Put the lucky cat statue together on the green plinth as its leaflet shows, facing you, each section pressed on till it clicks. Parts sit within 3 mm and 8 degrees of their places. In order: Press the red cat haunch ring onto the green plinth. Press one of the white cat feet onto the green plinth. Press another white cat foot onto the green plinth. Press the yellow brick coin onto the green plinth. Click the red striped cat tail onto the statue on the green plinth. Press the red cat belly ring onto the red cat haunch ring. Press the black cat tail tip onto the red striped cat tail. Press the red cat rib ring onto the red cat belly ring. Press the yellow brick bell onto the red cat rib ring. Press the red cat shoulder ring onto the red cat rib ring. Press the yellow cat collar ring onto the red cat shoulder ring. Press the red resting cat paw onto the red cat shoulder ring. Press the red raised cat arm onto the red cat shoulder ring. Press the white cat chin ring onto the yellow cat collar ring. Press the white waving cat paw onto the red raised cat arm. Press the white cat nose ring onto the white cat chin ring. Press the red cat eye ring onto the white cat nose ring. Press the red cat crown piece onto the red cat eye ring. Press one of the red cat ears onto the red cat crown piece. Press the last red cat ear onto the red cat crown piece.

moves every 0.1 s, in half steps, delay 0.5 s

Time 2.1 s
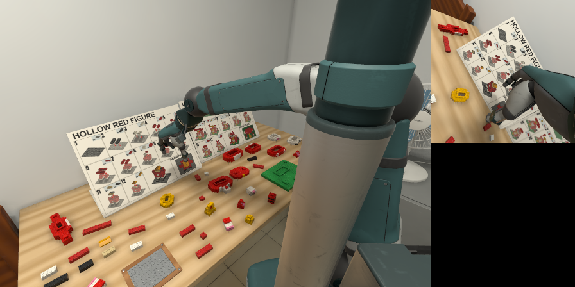C527 R467582401504598519413494549051t515502625i515592626m506544575e556515321

R615522581513514490500
R615522581513514490500
R615522581512514488500
R615524581512514488500
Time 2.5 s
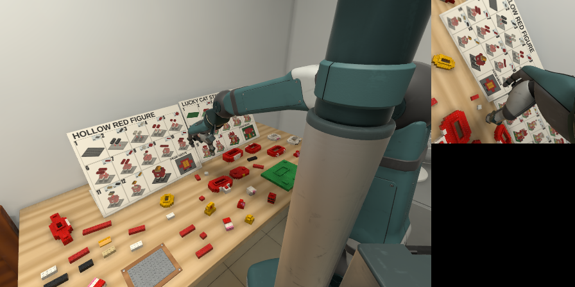C527 R489586417511596528418493557051t515502625i515592626m506544574e560515319

R617524582512514488500
R616524580510512487500
R616526580511512485500
R614530579511510485500
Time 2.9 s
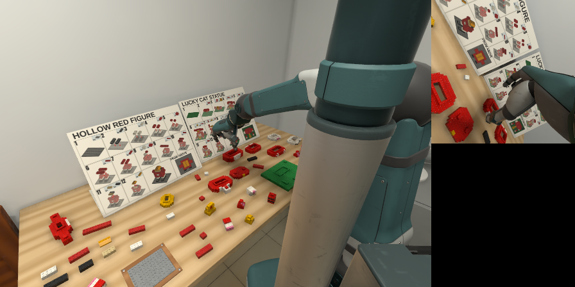C527 R511590433520592534423493564051t515502625i515592626m506544574e560515323

R614532579509510484500
R614534579509510484500
R609538576508508486500
R604542572508508486500
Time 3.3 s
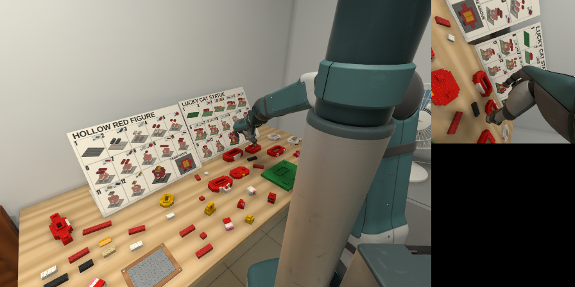C527 R534595448531587538429495570051t515502625i515592626m506544574e561517331

R585546560505506487500
R563550542504504491500
R538540523
hold
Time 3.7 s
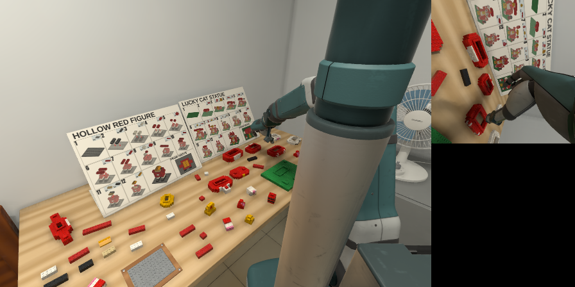C527 R555602464542582540433498574051t515502625i515592626m506544574e563521344

R506504502503500499500
hold
hold
R500502500
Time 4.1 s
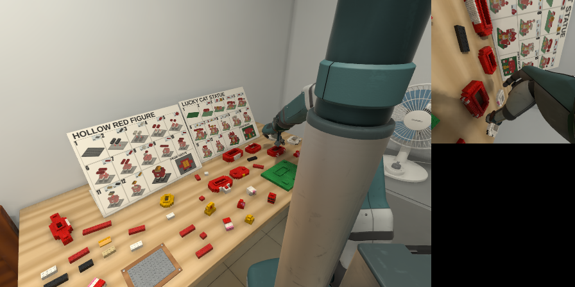C527 R569611473548578540435500576051t515502625i515592626m506544574e565526354

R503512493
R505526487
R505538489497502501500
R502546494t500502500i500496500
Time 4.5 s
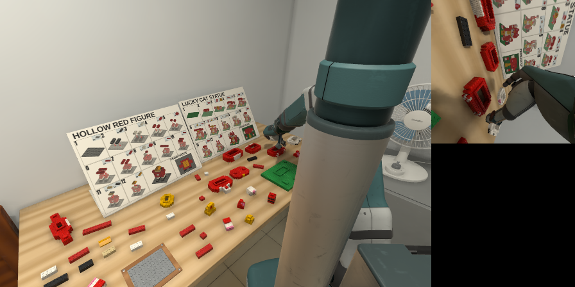C527 R569611474548577541435500576051t515502625i515592626m506544574e565526354

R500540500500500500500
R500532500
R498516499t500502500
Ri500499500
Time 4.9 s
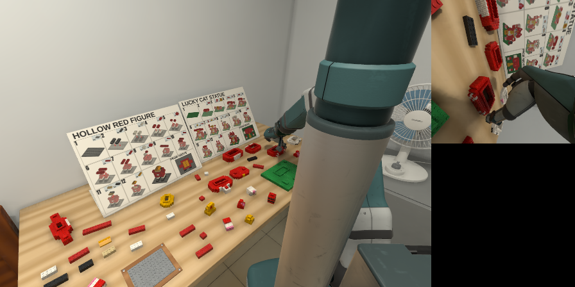C527 R570616472548577541436500577051t515502625i515592626m506544574e565526355

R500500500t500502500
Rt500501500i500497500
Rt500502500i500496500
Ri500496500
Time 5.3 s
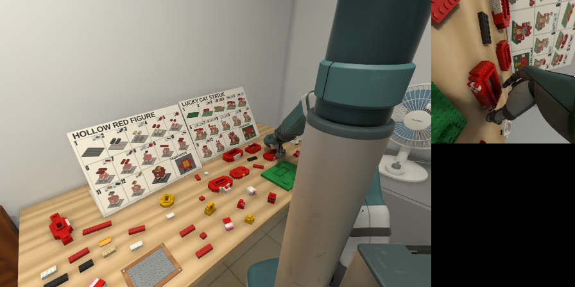C527 R570622472549578540436500577048t515504625i515588626m506544574e565528358

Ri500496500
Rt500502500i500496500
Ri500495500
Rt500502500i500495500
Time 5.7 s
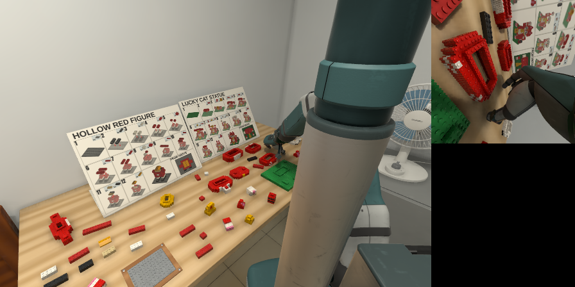C527 R570622472549577541436500577045t515505625i515586626m506544574e565528358

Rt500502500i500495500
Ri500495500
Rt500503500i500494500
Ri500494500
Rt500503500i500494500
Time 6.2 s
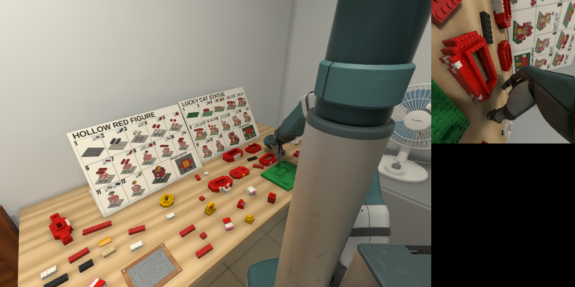C527 R570622472549577541436500577040t515507625i515580626m506544574e565528358

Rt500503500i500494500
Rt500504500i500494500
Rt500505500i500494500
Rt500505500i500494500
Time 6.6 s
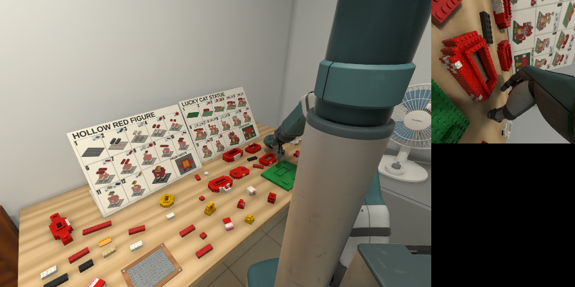C527 R570622472549577541436500577034t515510625i515574626m506544574e565528358

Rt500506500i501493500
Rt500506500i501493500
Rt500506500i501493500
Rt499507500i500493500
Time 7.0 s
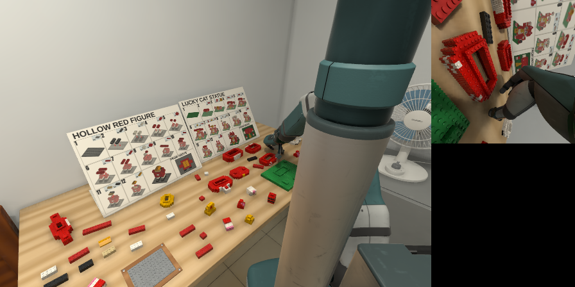C527 R570622472549577541436500577027t515513625i515567626m506544574e565528358

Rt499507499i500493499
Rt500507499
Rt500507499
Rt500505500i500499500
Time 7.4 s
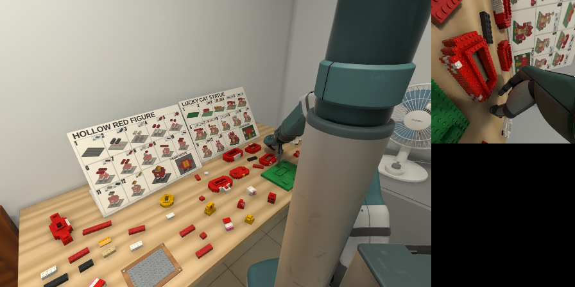C527 R570622472549577541436500577016t516520625i516559626m506544574e565528358

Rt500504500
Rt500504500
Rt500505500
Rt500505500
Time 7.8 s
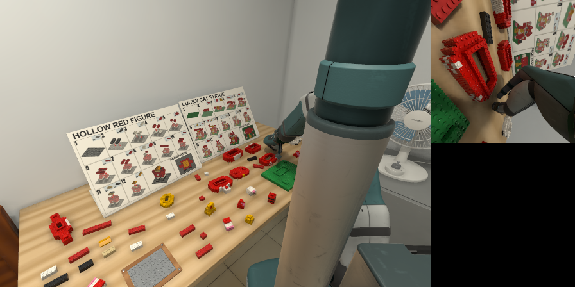C527 R570622472549577541436500577005t515528624i517551625m506544574e565528358

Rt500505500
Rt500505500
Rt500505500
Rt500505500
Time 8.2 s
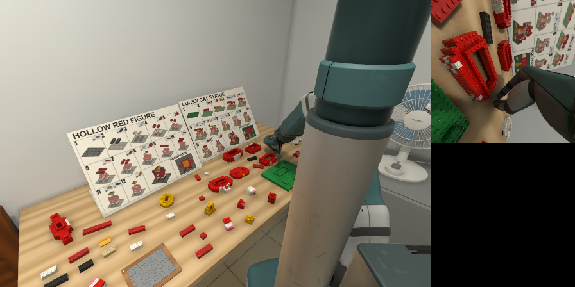C527 R570622472549577541436500577000t515533624i517551625m506544574e565528358

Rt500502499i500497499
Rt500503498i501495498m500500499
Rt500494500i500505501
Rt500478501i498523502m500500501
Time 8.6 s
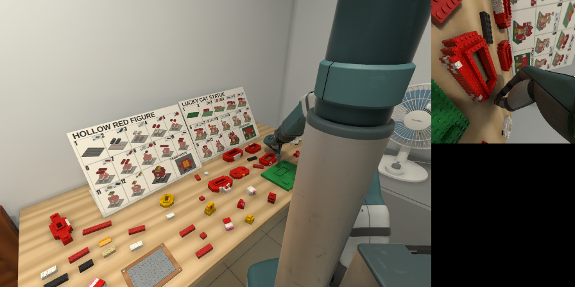C527 R570622472549577541436500577000t515538624i517551626m506544574e565528358

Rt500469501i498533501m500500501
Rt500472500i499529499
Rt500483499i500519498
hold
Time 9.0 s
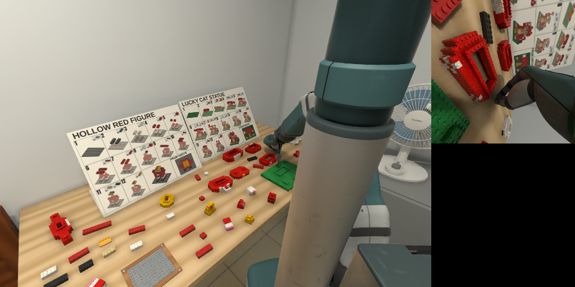C527 R570622472549577541436500577000t515539624i517551625m506544573e565528358

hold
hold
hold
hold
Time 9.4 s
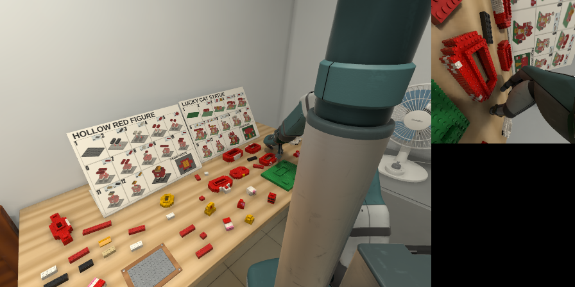C527 R570622472549577541436500577039t515510625i515583626m506544574e565528358

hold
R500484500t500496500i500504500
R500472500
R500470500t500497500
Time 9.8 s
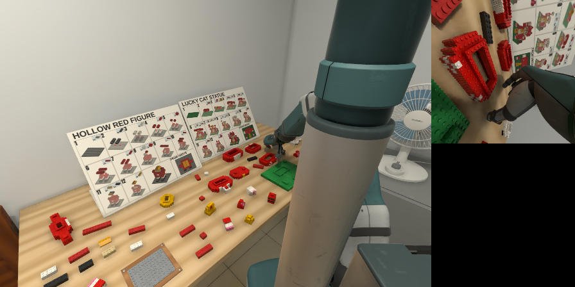C527 R570622472549577541436500577046t515505625i515588626m506544574e565528358

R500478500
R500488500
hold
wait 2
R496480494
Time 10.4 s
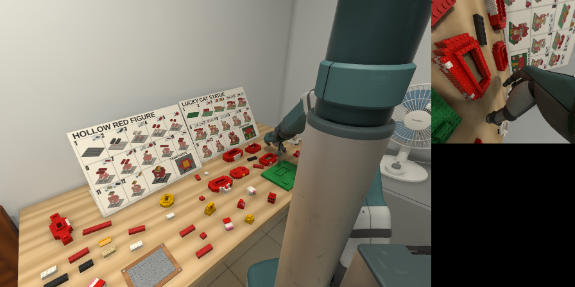C527 R570618472549577541436500577052t515501625i515592626m506544574e565527356

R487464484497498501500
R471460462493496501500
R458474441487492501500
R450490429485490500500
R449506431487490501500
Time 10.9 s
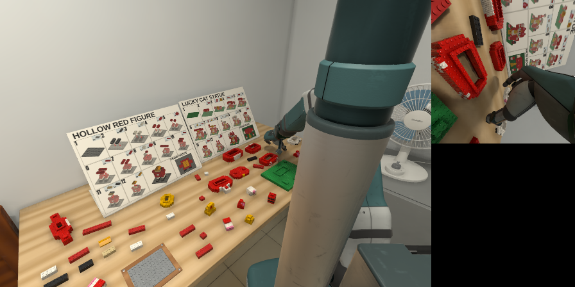C527 R570617471548578540436500577052t515501625i515592626m506544574e565526355

R459524448489492500500
R475536468
R488528486496498500500
hold
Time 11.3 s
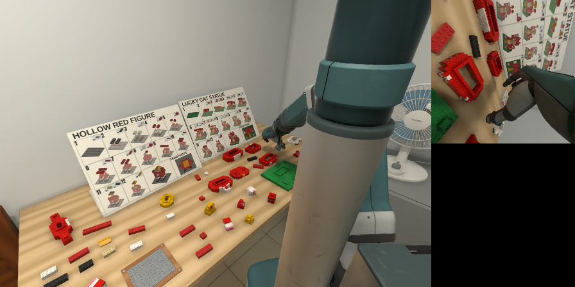C527 R564610463547580538433504574052t515501625i515592626m506544574e564521345

hold
R498500499
hold
hold
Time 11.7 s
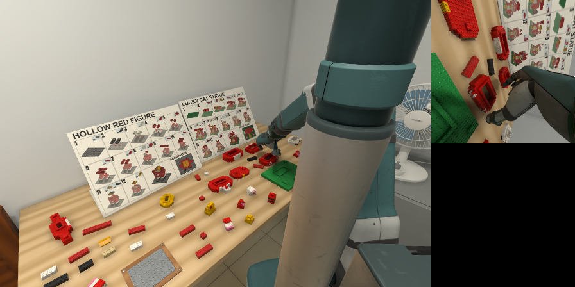C527 R557615453545582535429509570052t515501625i515592626m506544574e563520342

R500516500
R500530500t500504500i500496500
R500536500
R500528500i500496500
R500516500t500503500i500497500m500500499
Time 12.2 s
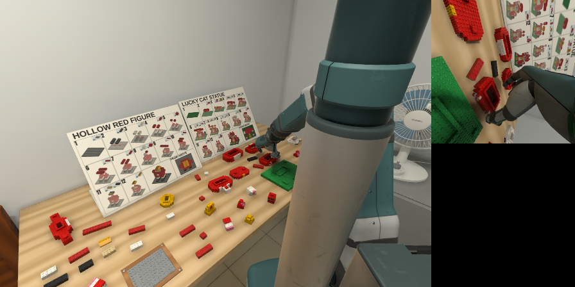C527 R556615453545582535429509570052t515501625i515592626m506544574e562520343

Rt500499500i500501500m500500501
Rt500503500i500496500m500500499
Rt500503500i500496500m500500501
hold
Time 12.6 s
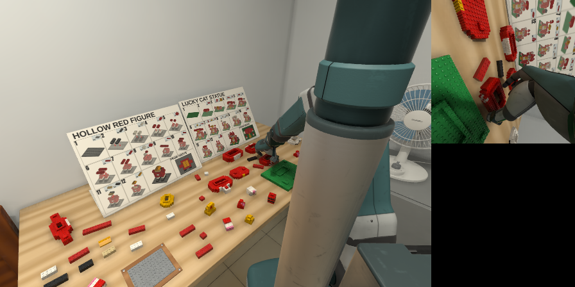C527 R556621453545582535429509570047t515505625i515589626m506544574e562521346

Rt500503500i500496500
Rt500503500i500496500
Rt500503500i500495500
Rt500499500i500499500
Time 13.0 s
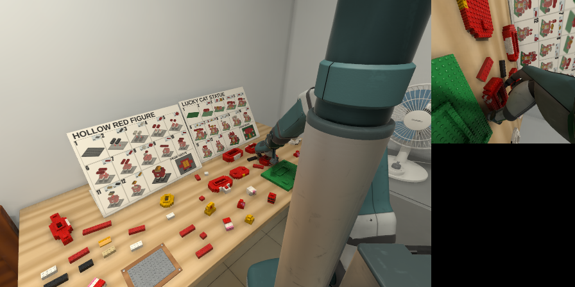C527 R556622453545582535429509570043t515507625i515585626m506544574e562522346

Rt500503500i500497500m500500498
Rm500500497
Ri500496500m500500497
Rt500504500m500500497
Rm500500497
Rm500500497
hold
R500500500499502502500
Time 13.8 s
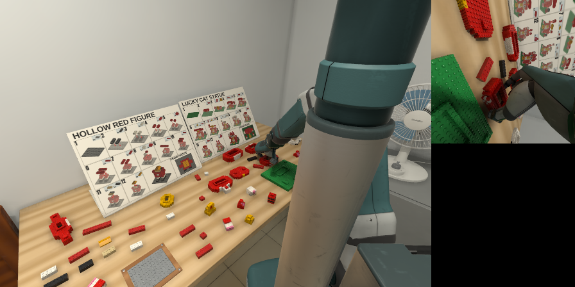C527 R556622453545582535429509570039t515509625i515581626m506544571e562522346

R501498503491514511500
R504496506482530523500
R505496509476542531500
R505496509477548534500
R506498507481552535500
R507498505484552532500
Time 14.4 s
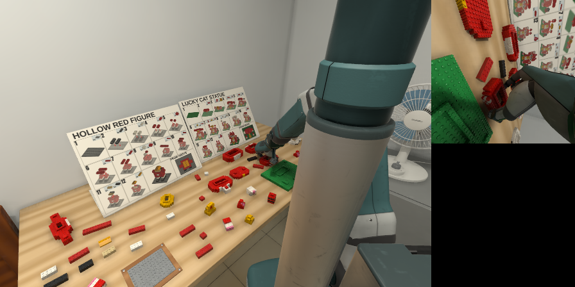C527 R556622453544584531431509572039t515509625i515581626m506544569e562522347

R505500504488548529500
R505500504492542525500
R504500502496526514500
hold
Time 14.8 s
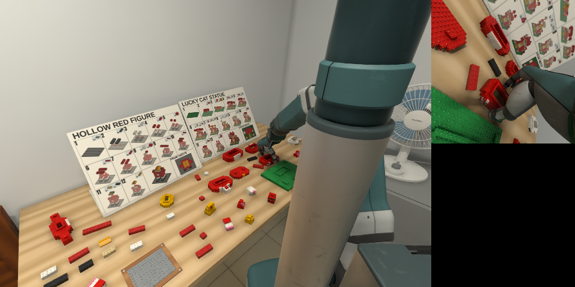C527 R557622453528596505456508589039t515509625i515581626m506544569e563524350

hold
R500500500500500500500
hold
Rt501503500i500497500
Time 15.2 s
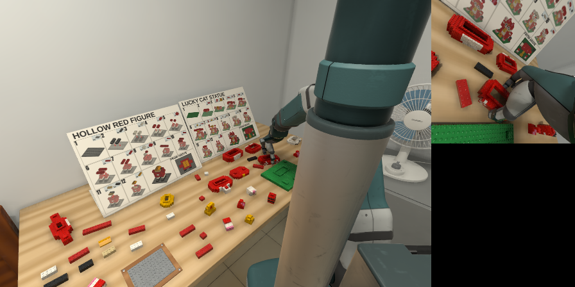C527 R557622454511599493481509598039t514509625i515581626m506544569e564525352

Rt500501500i500499500
Rt500499500i500501500
Rt500497500i500503500
Rt500495500i500505500
hold
Rt500499500i500504500m500500502
Ri500503500
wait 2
R503478499t500496500i500504500m500500502
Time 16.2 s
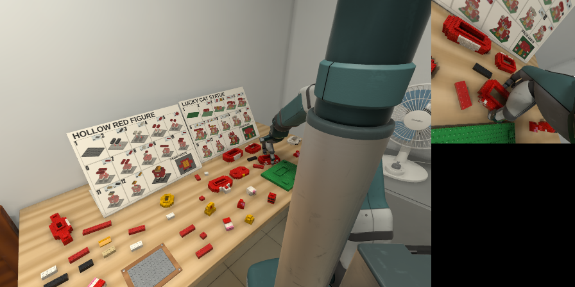C527 R557622453511599493482509598044t514506625i515585626m506544569e564525352

R503460499503500499500m500500503
R508464492511502500500m500500503
R511484489517502501500
R510496491513502501500t501499500m500500501
hold
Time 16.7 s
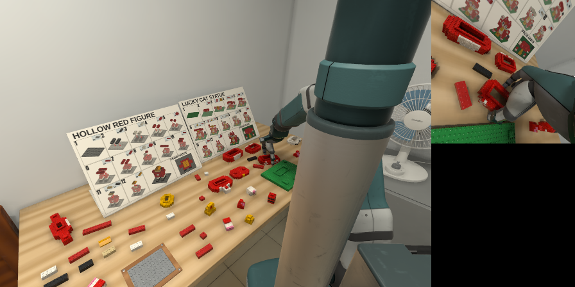C527 R557621453511599493482509598047t514505625i515589626m506544571e564524352

hold
R500500500500500500500
R498502499
R492512503501496498500
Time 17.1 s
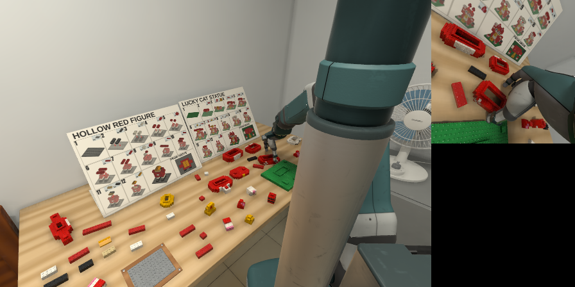C527 R558616452510599501483500599051t515502625i515592626m506544574e564522346

R489524506502494496500t500504500i501497500
R491528505501494498500
R497526503i500497500
R498516499i500499500
R500508500500500500500t500503500i500497500m500500498
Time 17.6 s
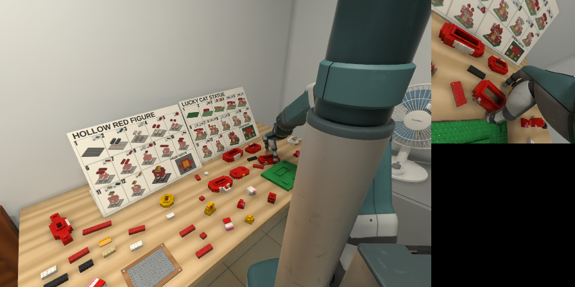C527 R558616452510599502483500599052t515501625i515592626m506544574e564522346

R500500500t500501500i500499500m500500501
Rt500503500i500497500m500500498
Rt500503500i500496500m500500501
hold
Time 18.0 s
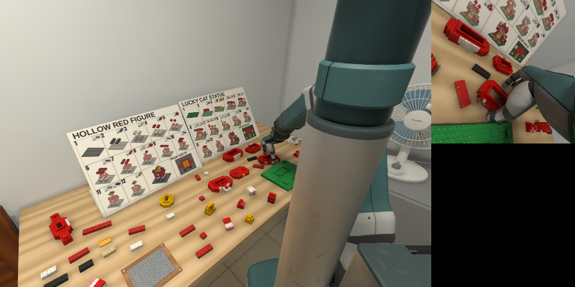C527 R557622453512599502480500598047t515505625i515589626m506544574e564523349

Rt500503500i500496500
Rt500503500i500496500
Ri500496500
Rt499500500i500499500
Rt500503500i500497500m500500498
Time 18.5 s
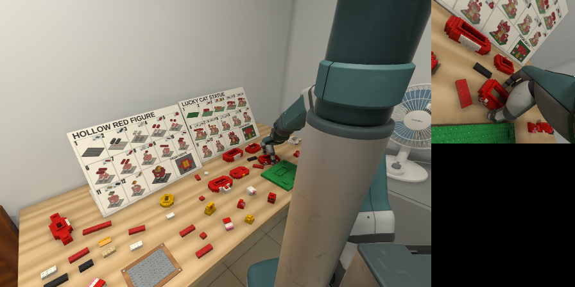C527 R557622453512599502480500598041t515508625i515585626m506544573e564523349

Rm500500497
Rm500500497
Ri500497500m500500497
Rt500504500m500500497
hold
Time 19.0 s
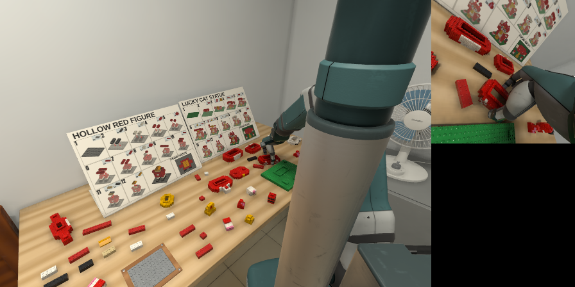C527 R557622453512599502480500598039t515509625i515582626m506544574e564523349

R500500500501498498500
R498500499504482486500
R495500496508464475500
R493502495512454466500
R493502495516450461500
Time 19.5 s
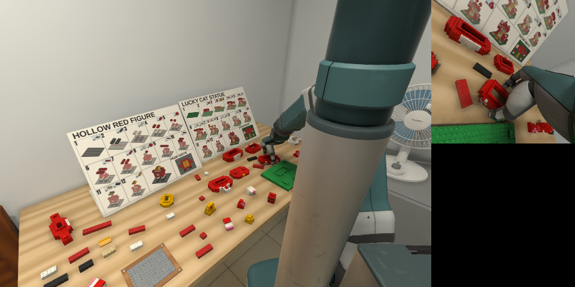C527 R557622453512599502480500598038t515510625i515582626m506544569e564523349

R494504493521452461500
R495504491527456462500
R495504491527462466500
R497506492526470470500
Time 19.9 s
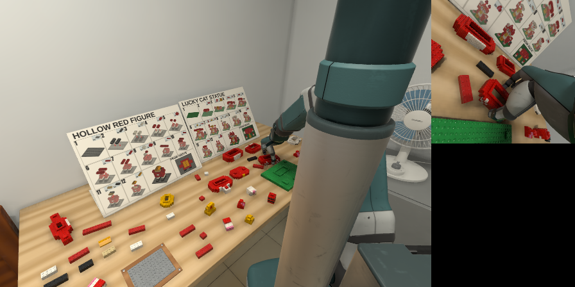C527 R557622453522597509464499593038t515510625i515582626m506544568e563523348

R498504495516482483500
hold
hold
R502500501500500500500
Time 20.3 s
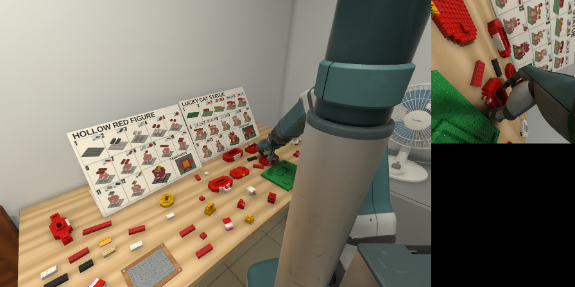C527 R556622453540585535436499576038t515510625i515582626m506544568e562521345

hold
hold
R500486500t501505500i500494500
R500472500t501511499i501489499m500500499
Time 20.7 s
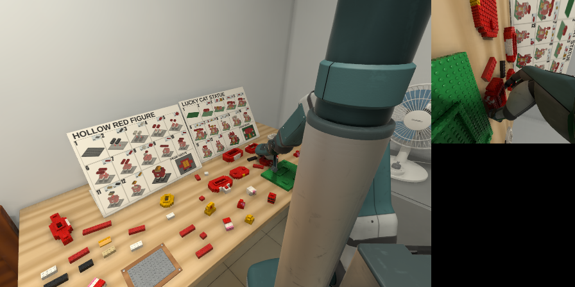C527 R556623452545576547428500569038t515510625i515582626m506544568e562521345

R502458490499502502500t502517498i502483497m500500498
R506452474t501518498m500500497
R516448448497506503500t501519498i501482497m500500497
R525452426493508506500m500500497
R529464412493512506500m500501498
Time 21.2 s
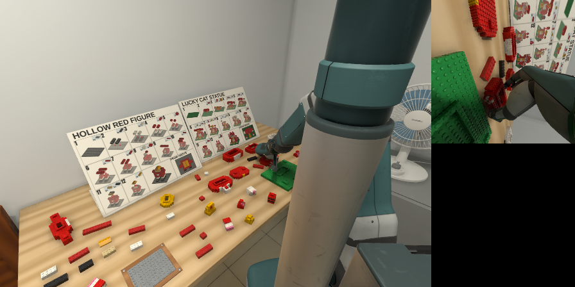C527 R556620452545576547428500569037t515510625i515581626m506544568e562520343

R528480414493512506500
R523504431494510504500
R518524453497508503500
R510524476497504501500
